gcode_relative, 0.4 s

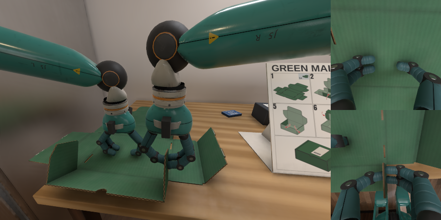R 398 34 54, -2 0 -100, 1 -100 0, 0, tips 0 -10 129, 12 5 130, -12 6 130. L 466 179 2, 1 1 -100, -2 -100 -1, 42, tips 0 30 130, 12 -29 131, -12 -29 131. Base. Head 8 23. Camera 198 12 272, 91 13 -39, 14 -99 0

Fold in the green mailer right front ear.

T1 G91 G1 X29.6 Y-0.5 Z-16.3 A-0.1 B2.4 C-0.1 S0.0
T2 G91 G1 X0.0 Y0.0 Z0.0 A0.0 B0.0 C0.0 S49.9
T2 M100 (index) 0.0 -1.2 0.1
